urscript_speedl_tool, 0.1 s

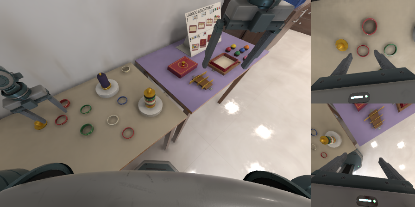R 243 252 337, 0 100 0, 100 0 -3, 128. L -513 511 275, 0 100 0, 78 0 62, 88. Base. Camera 570, 0 83 56, 100 0 0

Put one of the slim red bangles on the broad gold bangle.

speedl(in_tool([0.000, 0.000, 0.000, 0.00, 0.00, 0.00]), a=5) # right
rq_move(0) # right
speedl(in_tool([0.000, 0.001, 0.012, 0.00, 0.00, 0.00]), a=5) # left
rq_move(80) # left
set_base([0.000, 0.000, 0.00])
